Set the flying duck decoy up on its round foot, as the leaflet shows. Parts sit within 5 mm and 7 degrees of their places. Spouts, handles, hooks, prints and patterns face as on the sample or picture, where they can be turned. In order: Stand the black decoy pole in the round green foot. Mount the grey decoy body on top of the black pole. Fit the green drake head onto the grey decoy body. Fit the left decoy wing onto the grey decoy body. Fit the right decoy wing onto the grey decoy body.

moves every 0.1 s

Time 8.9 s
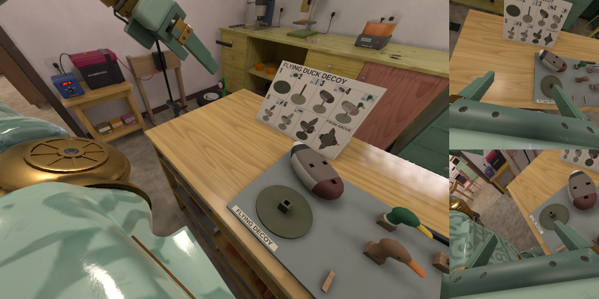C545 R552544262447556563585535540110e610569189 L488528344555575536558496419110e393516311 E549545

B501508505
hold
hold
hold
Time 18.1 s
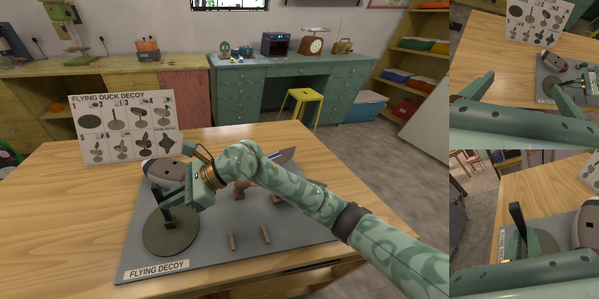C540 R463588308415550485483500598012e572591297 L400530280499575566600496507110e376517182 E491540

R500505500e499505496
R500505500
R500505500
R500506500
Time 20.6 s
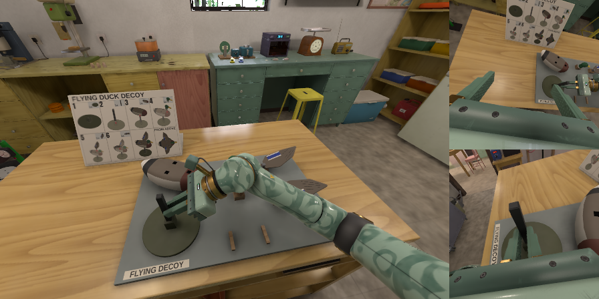C540 R463597308415550485483500598014e573596293 L400530280499575566600496507110e376517182 E491540

hold
hold
R500499500
R502498500
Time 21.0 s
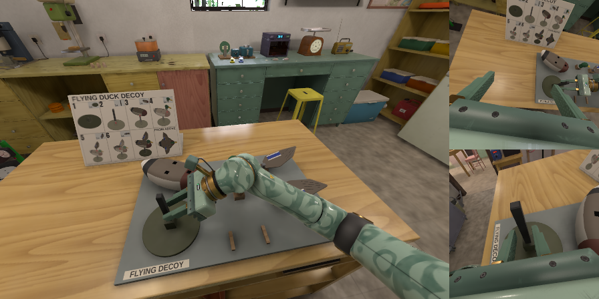C540 R463597308415550485483500598030e573596293 L400530280499575566600496507110e376517182 E491540

R507496501
R514493502
R522489503
R525486510500503498540
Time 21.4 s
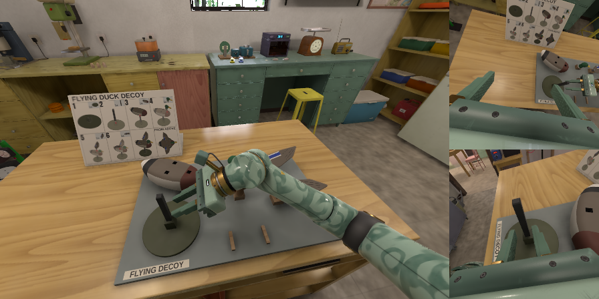C540 R470594309415551486483500599030e578594293 L400530280499575566600496506110e376517182 E491540

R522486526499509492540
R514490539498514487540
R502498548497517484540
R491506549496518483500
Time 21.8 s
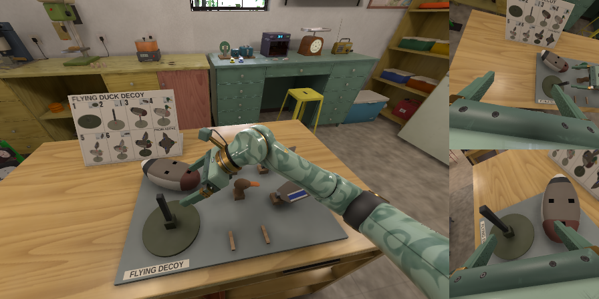C540 R474591326425566500505505600110e579585300 L400530280499575566600496507110e376517182 E491540

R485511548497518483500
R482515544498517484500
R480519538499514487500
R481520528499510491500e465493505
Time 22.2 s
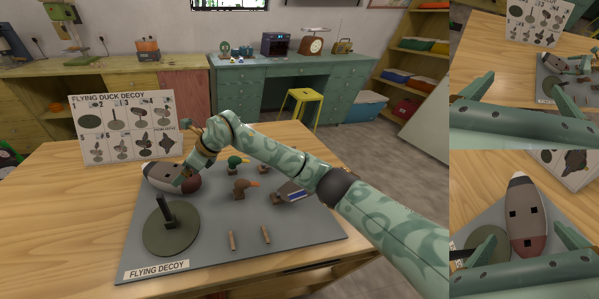C540 R466598344442580512528505596110e564575309 L400530280499575566600496507110e376517182 E491540

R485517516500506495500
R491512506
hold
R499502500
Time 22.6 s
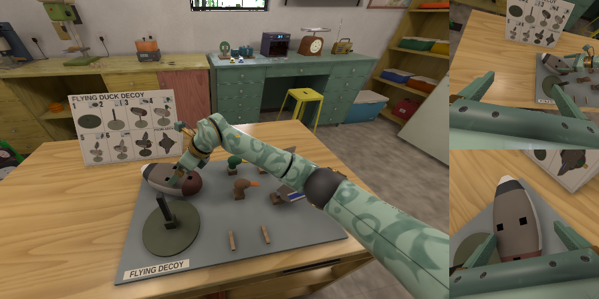C540 R463602347444582514531505595110e557575309 L400530280499575566600496507110e376517182 E491540

hold
hold
R503500494504499498500
R506499488508499496500e511496502
R506499485510499496500e513492503
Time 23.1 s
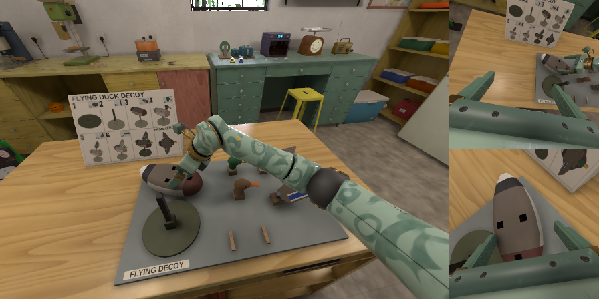C540 R464602344447583518530499595110e559574309 L400530280499575566600496507110e376517182 E491540

R504500486509499497500e510494502
R502501491505499498500
hold
hold
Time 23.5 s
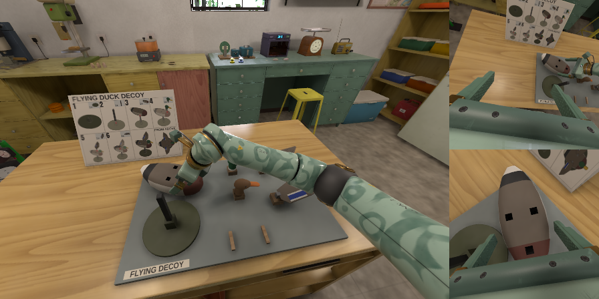C540 R465603341449582525529490595110e562573309 L400530280499575566600496507110e376518182 E491540

hold
hold
hold
hold
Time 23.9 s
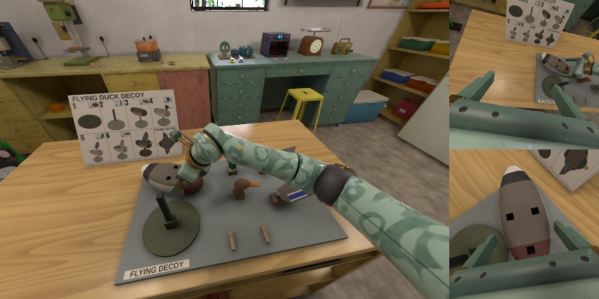C540 R465603341449582524529490595110e562573310 L400530280499575566600496507110e376518182 E491540

R501500501498499501500
R502500503496497502500
R502500503497497502500
R501499501
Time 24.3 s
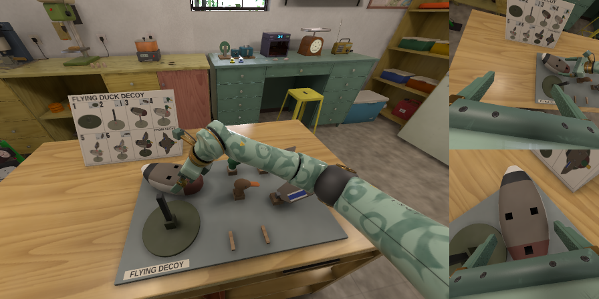C540 R465603342447582520526494596110e562573309 L400530280499575566600496507110e376518182 E491540

hold
hold
hold
hold
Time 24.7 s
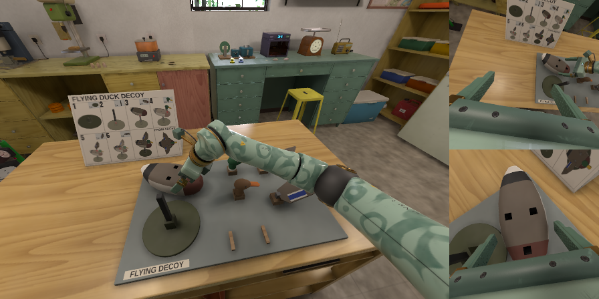C540 R465603342446582520526494596110e562573309 L400530280499575566600496507110e376518182 E491540

hold
hold
R497506501499500501500
R493512503
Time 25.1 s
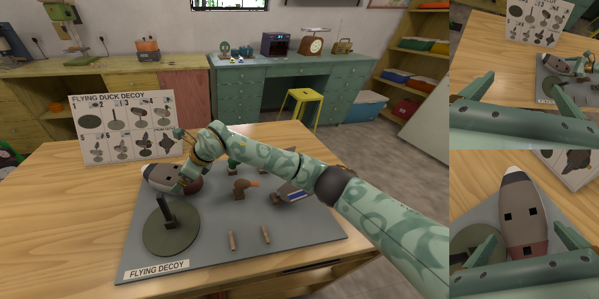C540 R465604342446582519526495596110e562574309 L400530280499575566600496507110e376518182 E491540

R489516504
R488517504499501500500
R490515503
R494510502
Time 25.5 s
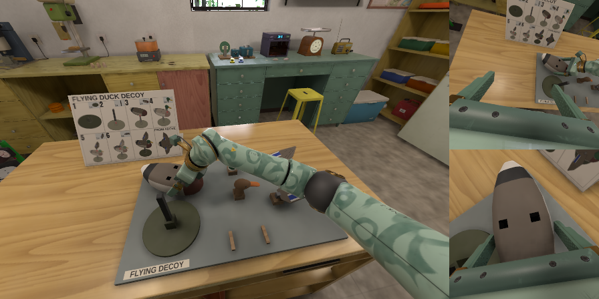C540 R460611344446582518527497596110e557577308 L400530280499575566600496507110e376518182 E491540

R498504501
R500501500
hold
R500499500500500500460
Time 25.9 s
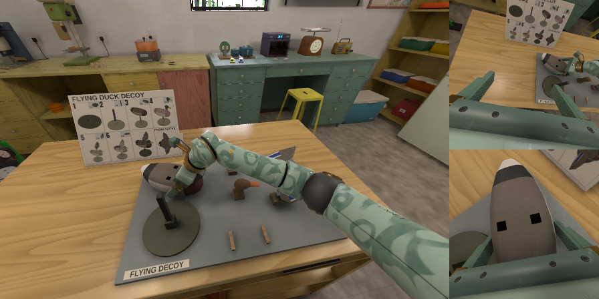C540 R460612344446582518527496596110e556577307 L400530280499575566600496507110e376518182 E491540

R500499500500500500460
R500499500501500500460
R500499500501500500490
R500496500500500500490
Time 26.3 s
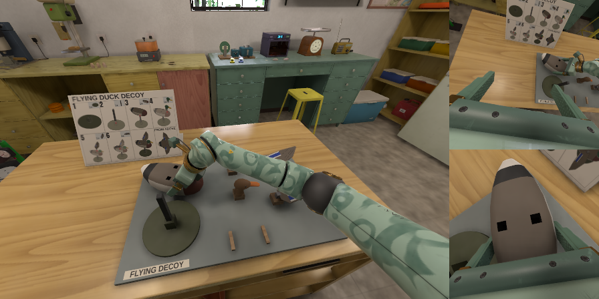C540 R460612344446582519527496596101e556577307 L400530280499575566600496507110e376518182 E491540

R500491500500500501490
R500477497500499501500
R501459492
R503448485500497500500
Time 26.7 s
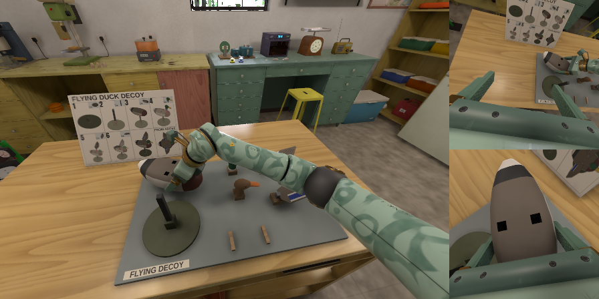C540 R460603343446582518526496596101e557573309 L400530280499575566600496507110e376518182 E491540

R503447477500493500500
R504451470499490500500e504479508
R505454465498488500500e504481506
R506459460498486500500
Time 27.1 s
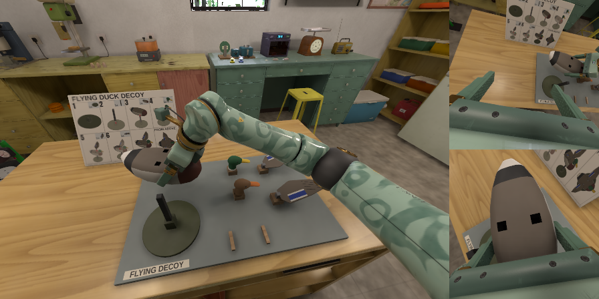C540 R461582331444582510514497599101e559563313 L400530280499575566600496506110e376517182 E491540

R506462456498484500500
R506471453498483500500
R506483454498483500500
R506494464498486501500
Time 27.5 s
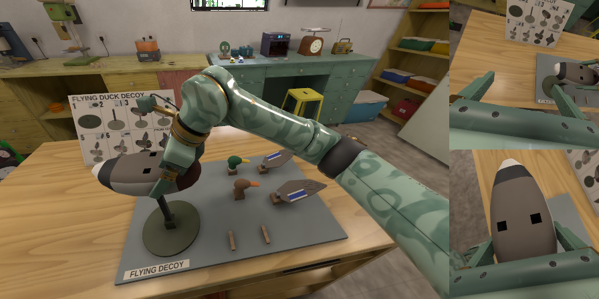C540 R464571313444583495490499600101e560557315 L400530280499575566600496507110e376518182 E491540

R504503482
R501505495
hold
hold
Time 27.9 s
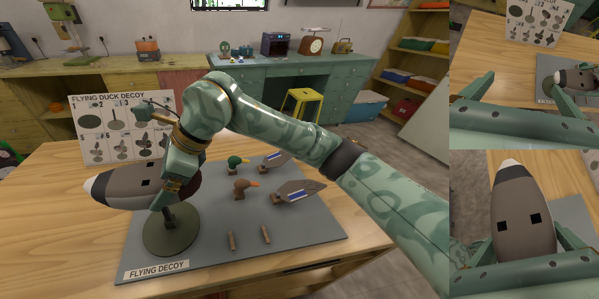C540 R465572308444582491484500599101e561558314 L400530280499575566600496507110e376518182 E491540

hold
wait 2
R501500500
R501502500
R501504500
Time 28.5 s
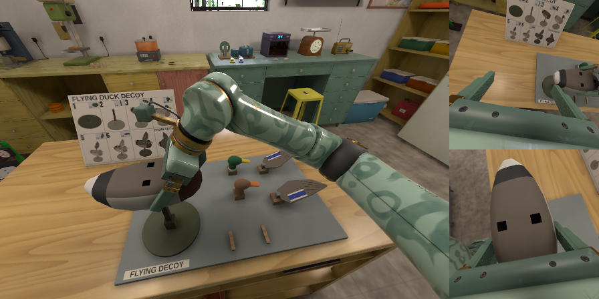C540 R465573308444582491484500599101e561559314 L400530280499575566600496507110e376518182 E491540

R501505500
R501504500
R501504499
R500504499
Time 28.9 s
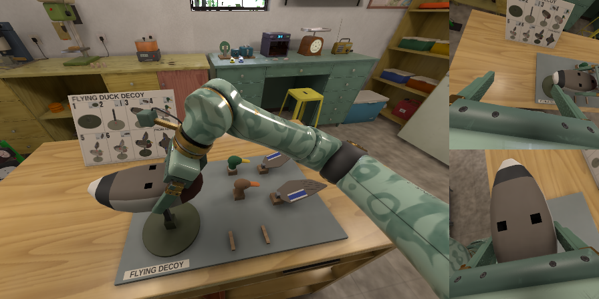C540 R465575308444582491484500599101e562560314 L400530280499575566600496507110e376518182 E491540

R500504499
R501504499
R501504499
R500504500
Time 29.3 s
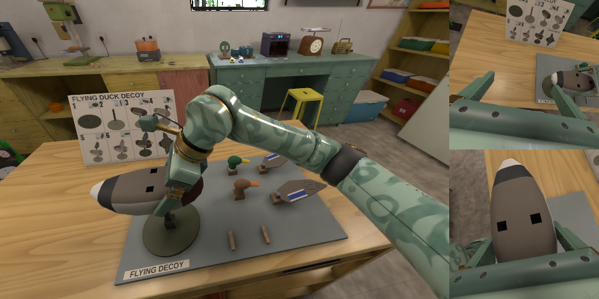C540 R465577308444582491484501599101e562562313 L400530280499575566600496507110e376518182 E491540

R500504500
R500504499
R501504499
R501504500
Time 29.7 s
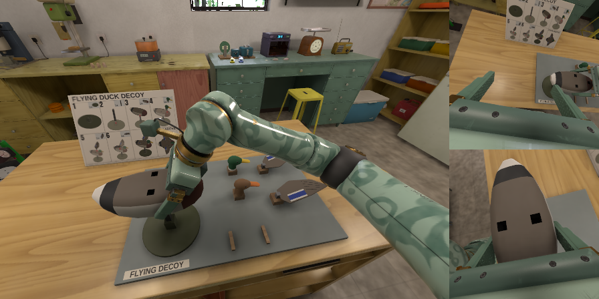C540 R465580308444582491484500599101e563563313 L400530280499575566600496507110e376518182 E491540

R501504500
R500505500
R500504499
R501503499
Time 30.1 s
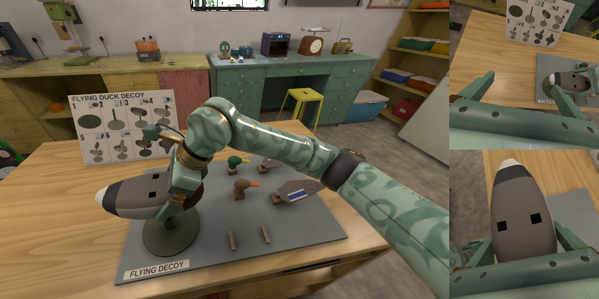C540 R465582308444582491484500599101e563564313 L400530280499575566600496507110e376518182 E491540

hold
R500502500499500500500
hold
hold
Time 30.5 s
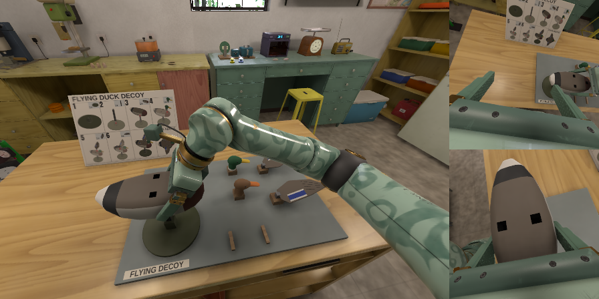C540 R465582308443582490484501599101e563565313 L400530280499575566600496507110e376518182 E491540

hold
R500499500500500500500
hold
hold
hold
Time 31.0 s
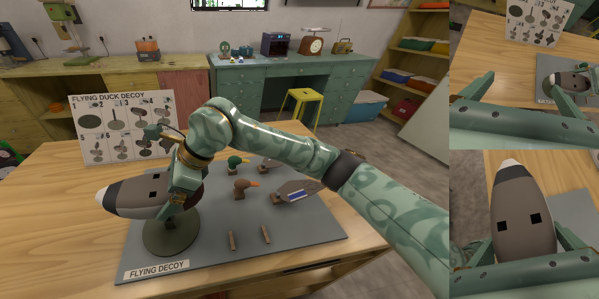C540 R465582308443582490484501599101e563565313 L400530280499575566600496506110e376518182 E491540

R500500499500500500510
hold
hold
R504496500
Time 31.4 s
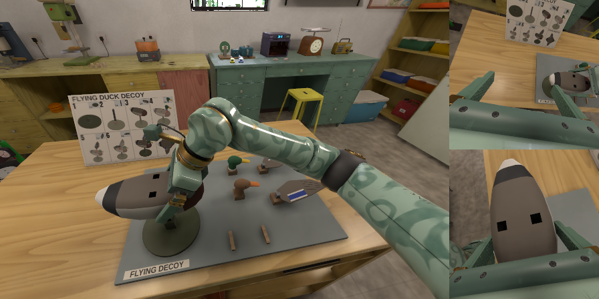C540 R465582308443582490484501599110e563565313 L400530280499575566600496507110e376518182 E491540

R508491501
R513482502
R518473503
R525471511500500501500
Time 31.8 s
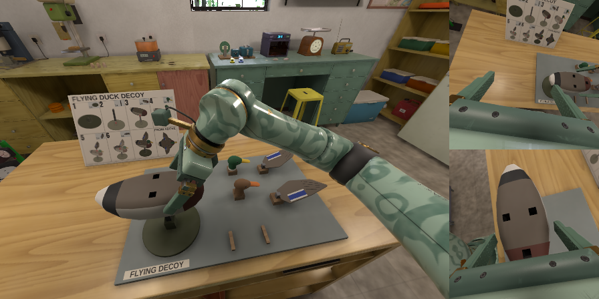C540 R472573310443582490484501599110e567561313 L400530280499575566600496507110e376518182 E491540

R532474522500500503460
R537484531500500505460
R539494536499500506468
R538504538499500506500
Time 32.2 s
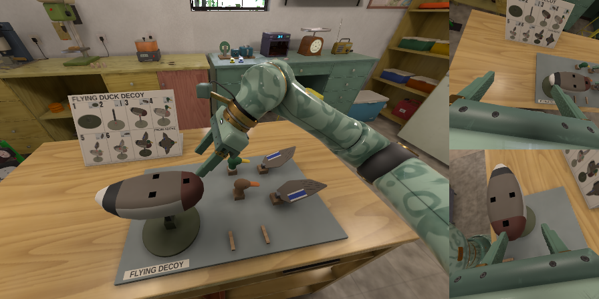C540 R487568323437577490484500599060e581559311 L400530280499575566600496506110e376518182 E491540

R536509539499500506500e528511488
R534513539500499506500e522512488
R533517538500500505500
R531521537500500505500
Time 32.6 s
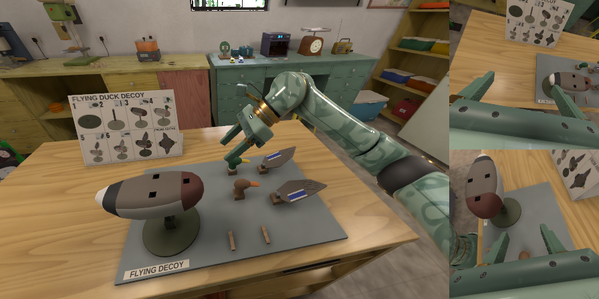C540 R502574340431571489484500599060e592563306 L400530280499575566600496506110e376518182 E491540

R530524537499500505500
R527528536499500505500
R525532535500500505500
R517538530500500505500
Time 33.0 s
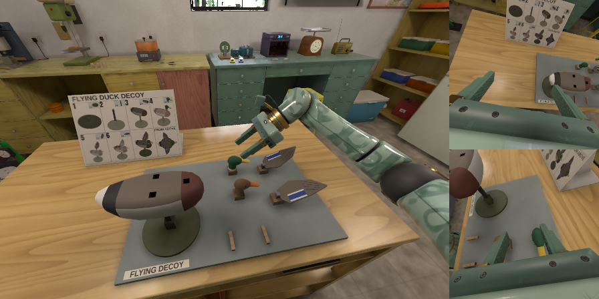C540 R513587355425565487483500599060e594566304 L400530280499575566600496506110e376518182 E491540

R508544524500500504500
R497539514
R488529504
R483519498
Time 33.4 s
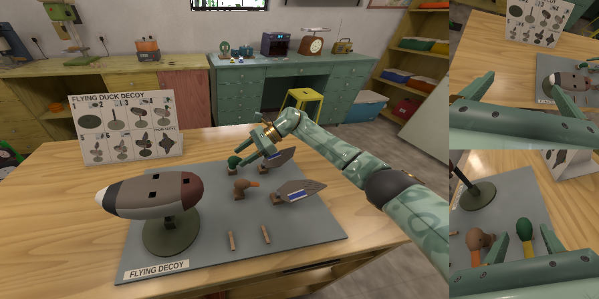C540 R511602360423563487483499598060e589572304 L400530280499575566600496507110e376518182 E491540

R483514496
R487509498
R491506499
R496503499
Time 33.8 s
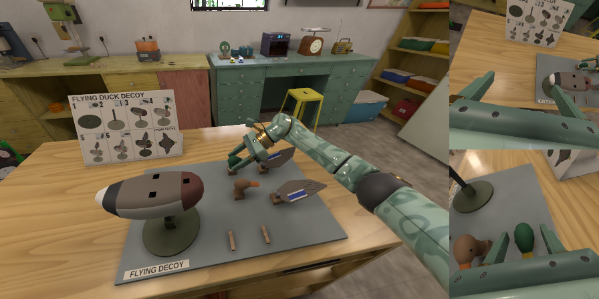C540 R506606360423563487483499599060e585574304 L400530280499575566600496507110e376518182 E491540

hold
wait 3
R500500499500500500460
R500500499500500500460
R500499500500500500460
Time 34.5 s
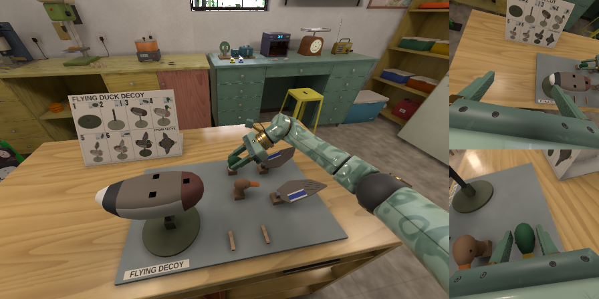C540 R506606359423563487483499599032e585575304 L400530280499575566600496507110e376518182 E491540

R500499500500500500490
R500498500500500500490
R500494500500500500490
R500489500
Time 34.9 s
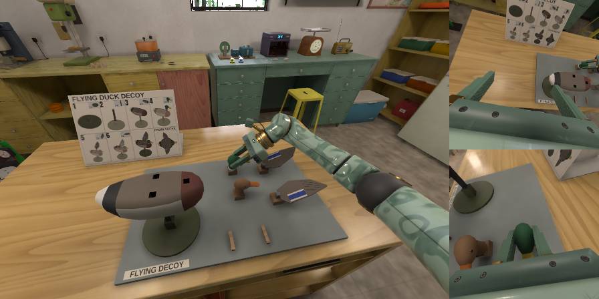C540 R506605359423563487483500599031e585574305 L400530280499575566600496507110e376518182 E491540

R500482500
R499474499
R496462494
R493453487e506489503
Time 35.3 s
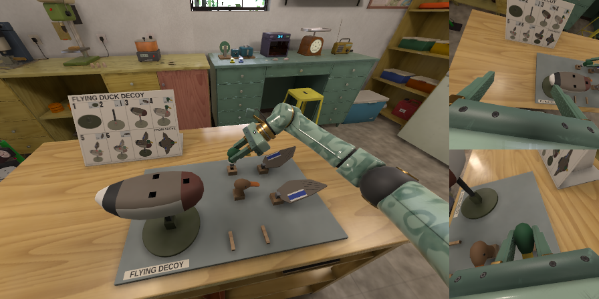C540 R505594359423563487483499599031e587570306 L400530280499575566600496507110e376518182 E491540

R489452479e505490502
R485456474
R482459470500500500500
R481463467
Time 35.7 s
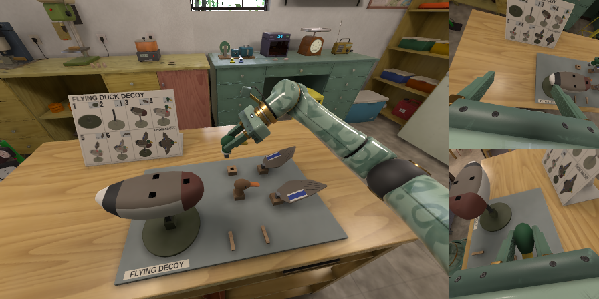C540 R499575348424564488484499599031e589566307 L400530280499575566600496507110e376518182 E491540

R479465464
R478468462
R478471460499499499500
R477474459
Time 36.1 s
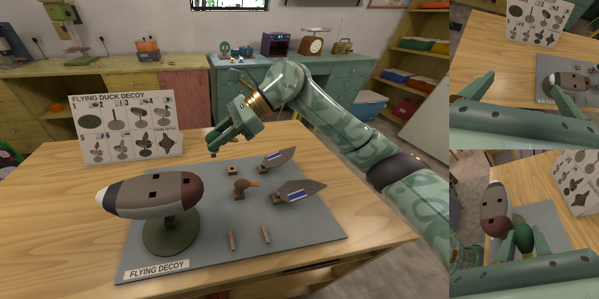C540 R490562332424564488483500599031e587562309 L400530280499575566600496507110e376518182 E491540

R476476458
R476481458499500500500
R477490460
R482499468e483505503
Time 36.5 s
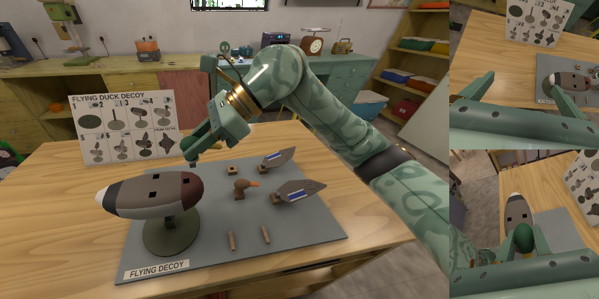C540 R480554315425565487484501599031e580560312 L400530280499575566600496507110e376518182 E491540

R491504482
R498506494
hold
R500501500
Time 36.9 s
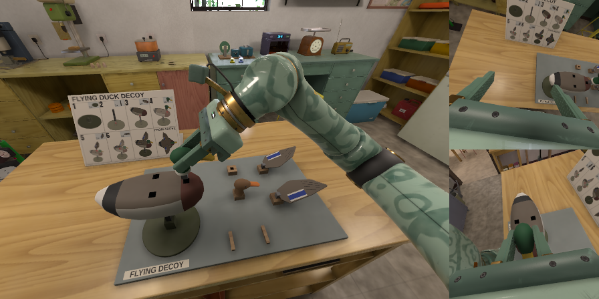C540 R477556310425565487483501599031e578562311 L400530280499575566600496507110e376518182 E491540

hold
hold
R501503500500500499500
R501507500500500498500
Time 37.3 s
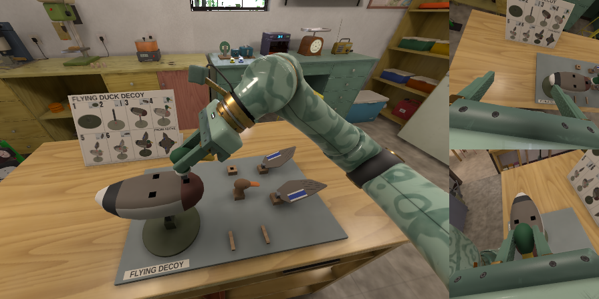C540 R477557310425565487483501599031e578562311 L400530280499575566600496507110e376518182 E491540

R501507500
R501506500
R501506499
R502506499499500501500
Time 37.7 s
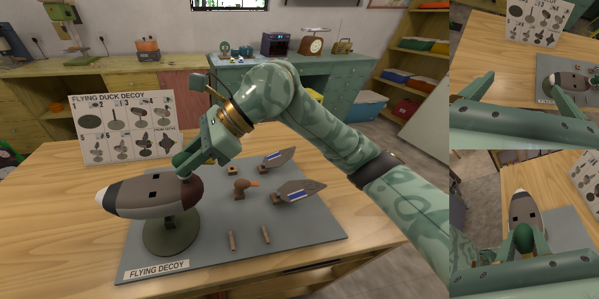C540 R477560310426566487483501599031e578563311 L400530280499575566600496507110e376518182 E491540

R504507500499500502500
R505510501499500503500
R504512501498500503500
R502512500498500503500
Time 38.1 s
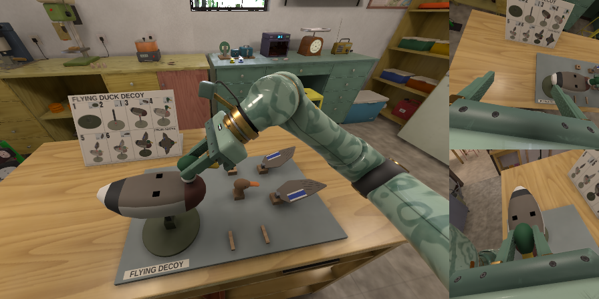C540 R479562311423562486483502599031e581568309 L400530280499575566600496507110e376518182 E491540

R501510500
hold
hold
hold
R499507499
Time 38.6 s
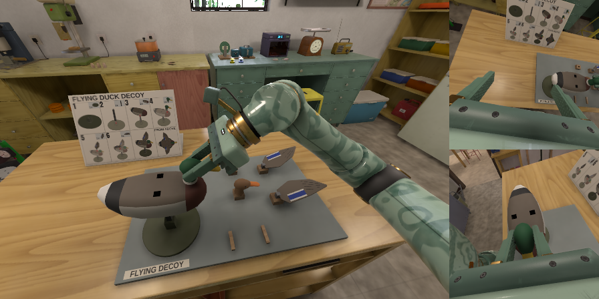C540 R480564311422561485483502599031e583570307 L400530280499575566600496506110e376518182 E491540

R499510499500500500500
R499512500
R498511500500500500500
R498509500
